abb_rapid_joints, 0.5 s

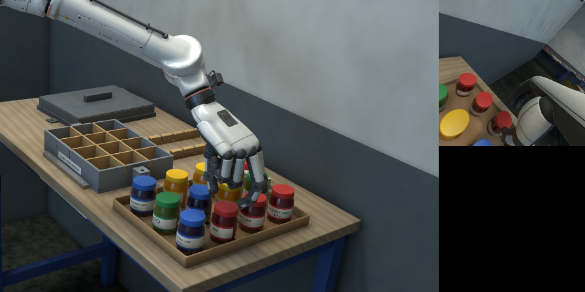R joints 26 22 89 -48 49 46, 651 -361 118, 1 -2 -100, 44 -90 3, 59, tips 21 26 176, 34 106 177, 9 106 178, -14 57 94, -30 55 85. Torso joints 401. Base. Camera 9 -1335 690, 49 79 -38, 87 -48 12
MoveAbsJ [25.7,21.6,89.2,-47.6,49.5,45.6], vmax, fine, tool0;
g_MoveTo 58.7;
Set_thumb [21.1,26.2,176.3];
Set_index [33.9,106.3,177.5];
Set_middle [9.1,106.3,177.5];
Set_ring [-14.0,57.0,94.0];
Set_little [-30.1,55.3,84.8];
Set_torso [401.1];
Set_base [0.0,0.0,0.0];

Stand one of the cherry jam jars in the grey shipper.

MoveAbsJ [25.6,21.9,90.7,-48.3,47.7,47.8], vmax, fine, tool0;
g_MoveTo 58.8;
Set_thumb [21.2,26.0,176.3];
Set_ring [-14.0,57.1,93.9];
Set_little [-29.8,55.3,84.9];
Set_base [0.0,0.1,0.0];
